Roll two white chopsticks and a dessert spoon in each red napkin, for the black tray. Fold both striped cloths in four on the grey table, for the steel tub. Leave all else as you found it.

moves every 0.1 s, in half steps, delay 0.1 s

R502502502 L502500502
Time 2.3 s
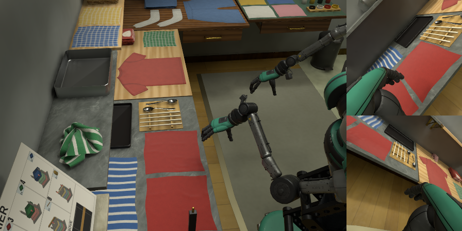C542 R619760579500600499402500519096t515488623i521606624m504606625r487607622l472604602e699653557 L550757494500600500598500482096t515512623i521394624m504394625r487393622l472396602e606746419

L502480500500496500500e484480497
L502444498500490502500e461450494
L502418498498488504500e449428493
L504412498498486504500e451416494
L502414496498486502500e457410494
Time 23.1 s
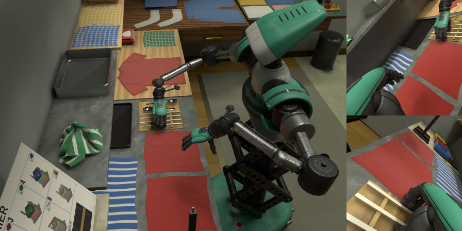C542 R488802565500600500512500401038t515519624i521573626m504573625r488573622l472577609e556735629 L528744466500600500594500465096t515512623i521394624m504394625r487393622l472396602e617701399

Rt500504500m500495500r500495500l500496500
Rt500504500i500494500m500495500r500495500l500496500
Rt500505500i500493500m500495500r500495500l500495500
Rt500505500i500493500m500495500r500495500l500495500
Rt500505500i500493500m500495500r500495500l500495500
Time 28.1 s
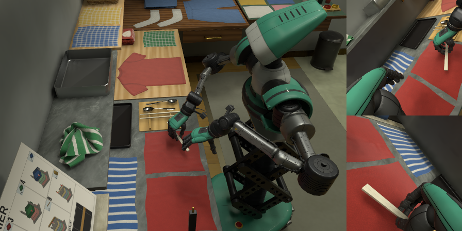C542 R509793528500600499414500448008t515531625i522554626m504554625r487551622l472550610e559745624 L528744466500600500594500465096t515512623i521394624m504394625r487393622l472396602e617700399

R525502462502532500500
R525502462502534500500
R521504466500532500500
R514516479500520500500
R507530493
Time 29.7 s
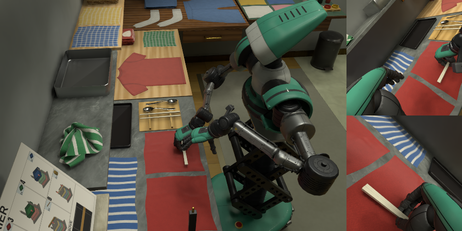C542 R515801517500600500402500480008t515531625i522554626m504554625r487551622l472550610e560756608 L528744466500600500594500465096t515512623i521394624m504394625r487393622l472396602e617700399

R504514500
R502510500
R502506502i500491497
R502506502t499513497m500499500
R502506502
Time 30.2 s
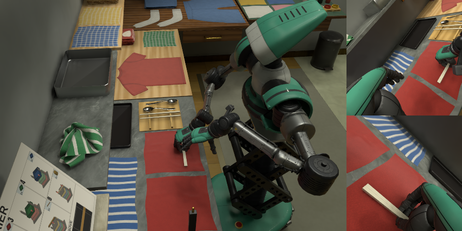C542 R515804517500600499402499481008t515531625i521554626m504554625r487551622l472550610e561757607 L528744466500600500594500465096t515512623i521394624m504394625r487393622l472396602e617700399

R502506500i499490496
R502506500t501516496i499491497m500497499r500498499l500499500
R502500502 L504502500500500500500
hold
R502502500m500497499
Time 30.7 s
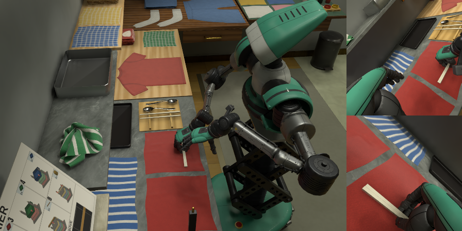C542 R515804517500600500402500481008t515531625i521554627m504553625r487551622l472550610e561757607 L528744466500600500594500465096t515512623i521394624m504394625r487393622l472396602e617700399

hold
hold
hold
Rt501516496i499489497
Rt500514496i499492497m501498499r501500499l500502500
Rt500509498i500499499m500501500r500504500l498507501
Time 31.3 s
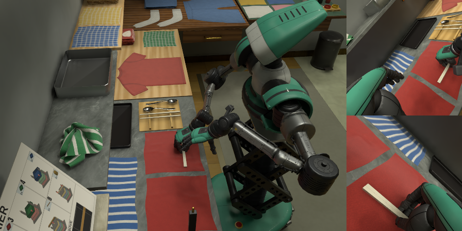C542 R515804517500600500402499481007t515531625i521554627m504553625r487551622l472549610e561757607 L528744466500600500594500465096t515512623i521394624m504394625r487393622l472396602e617700399

Rt500505499i500503499m500504500r500507501l500509500
Ri500505500m500504500r500505500
Rt500505499i500502499r500503499l500505499
Ri500501499m500502500r500502499l501504499
Rt500501499i500503498m500504499r500504500l501505500
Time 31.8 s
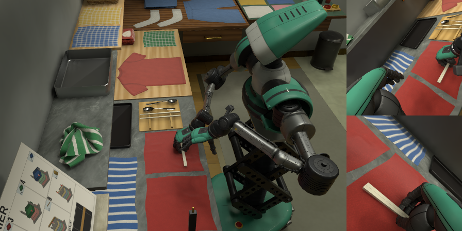C542 R515804517500600499402499481010t515534625i521559626m504558626r487558622l472559609e561757607 L528744466500600500594500465096t515512623i521394624m504394625r487393622l472396602e617700399

R502500500t500500499
Rl500502500
Rt500497500i500502500m500502501r500503500l500503500
Rt500495501i500502501m500502501r500503500l500503500
Rt500495501i500502501m500503501r500504500l500504500
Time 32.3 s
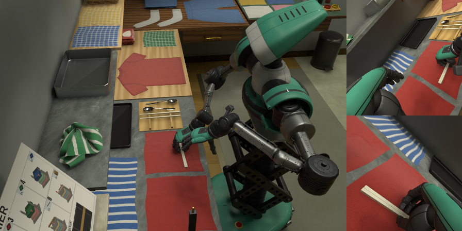C542 R515804517500600500402500481014t515533624i521563624m504563625r487562622l473564609e561757607 L528744466500600500594500465096t515512623i521394624m504394625r487393622l472396602e617700399

R502500502t500494500i500504501m500504500r500505500l500505500
hold
hold
hold
hold
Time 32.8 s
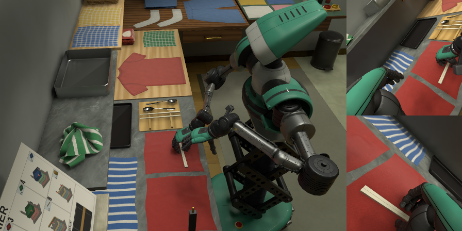C542 R515804517500600500402499481025t515527624i521567626m504567625r487568622l473570609e561757607 L528744466500600500594500465096t515512623i521394624m504394625r487393622l472396602e617700399

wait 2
R504484500t500499500i500501500m500501500r500501500l500501500
R504468500t500498500i500502500m500502500r500502500l500502500
R502460500
R500464504500498500500
R492476525500486500500
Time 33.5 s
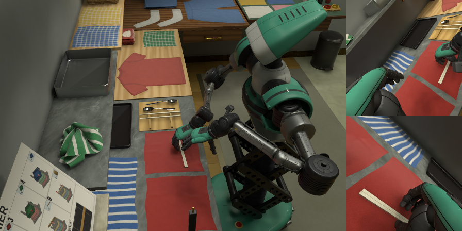C542 R515797517500600499402499481029t515525624i521569626m504569625r487570622l473571609e560756607 L528744466500600500594500465096t515512623i521394624m504394625r487393622l472396602e617700399

R482488550502474500500
R478494564500466500500
R478494564500466500500
R478494564500466500500e504446564
R478496562500466500500e503444558
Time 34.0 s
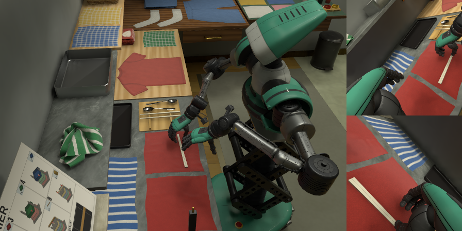C542 R510794529500600500408500460029t515525624i521569626m504569625r487570622l473572609e561748622 L528744466500600500594500465096t515512623i521394624m504394625r487393622l472396602e617700399

R478496562500466500500
R478496562500466500500
R476494564500466500500
R476494564500466500500
R478496564500466500500
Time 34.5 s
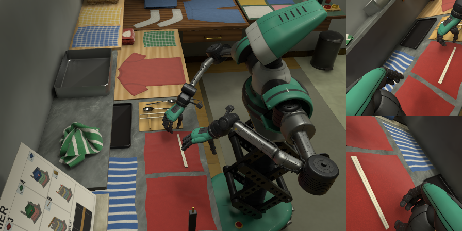C542 R503793546500600500426500433029t515525624i521569626m504569625r487570622l473572609e565734637 L528744466500600500594500465096t515512623i521394624m504394625r487393622l472396602e617700399

R480496562500466500500
R480496562500466500500
R480496562500466498500
R478494562500466500500
R480496562500464500500
